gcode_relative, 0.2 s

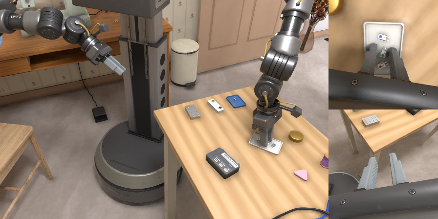R 292 124 175, -4 80 -60, 90 29 33, 23. L 270 664 18, 7 20 -98, 94 -34 0, 23. Camera 1016 612 714, -70 -31 -64, -40 92 0

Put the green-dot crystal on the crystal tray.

T2 G91 G1 X0.0 Y0.1 Z0.5
